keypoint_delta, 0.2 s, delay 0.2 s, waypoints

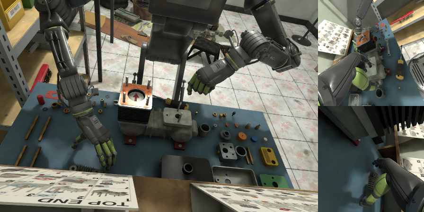R -101 627 314, -18 87 -47, 93 0 -36, 96, tips 15 -19 119, 21 113 120, 4 113 121, -12 115 117, -28 106 101. L 233 480 518, 0 100 0, 95 0 30, 39, tips 15 -10 124, 15 -84 125, 7 -43 74, -10 -40 66, -21 -39 60. Base. Camera 662, 13 74 66, 98 -18 0

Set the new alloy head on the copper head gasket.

R486494494511500481520500509t501499499i500501500m500501500r500500500l500506495 L501500501496500497504500499t500501501i500500500m500500499r500500499l500500499 B500500500
